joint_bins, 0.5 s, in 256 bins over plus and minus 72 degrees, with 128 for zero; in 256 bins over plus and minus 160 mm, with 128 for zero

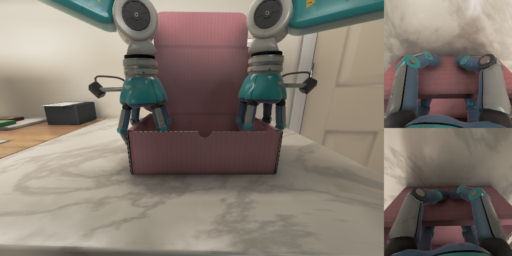R joints 94 37 -80 84 -82 85 105, 501 -91 37, -1 1 -100, -77 63 1, 11, tips 0 -12 121, 13 0 121, 0 12 121, -12 0 121. L joints 106 46 -101 97 -72 67 117, 474 130 31, 1 -3 -100, 62 78 -2, 34, tips 0 25 122, 24 0 121, 0 -23 121, -23 0 121. Torso joints 375. Base. Head 6 15. Camera 170 9 145, 96 10 -26, 10 -99 0

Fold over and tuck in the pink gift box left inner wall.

128 128 128 128 128 128 128 0 128 128 128 127 128 127 128 129 128 128 128 128 128 128 128 128 128 129 128 1 128 126 127 124 128 126 128 133 125 133 128 125 128 128 128 128 128 128
